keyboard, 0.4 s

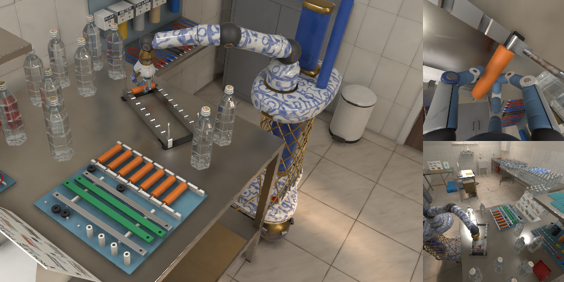R -207 1136 1633, -13 98 16, -56 -21 80, 18, tips 0 -26 147, 6 11 141, -6 11 141. Base. Camera 1200, 6 66 75, 100 -9 0

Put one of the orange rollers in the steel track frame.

> f9 x15
